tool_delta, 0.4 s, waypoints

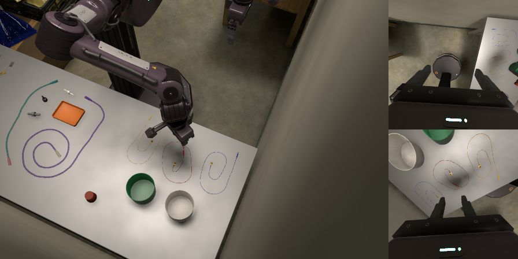R -41 1030 447, 5 100 1, -61 2 79, 40. L 145 836 747, 0 100 0, -41 0 -91, 110. Camera 1208, 1 91 42, 100 -1 0

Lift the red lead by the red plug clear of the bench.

R497502545502498459488 L500500500500500500500
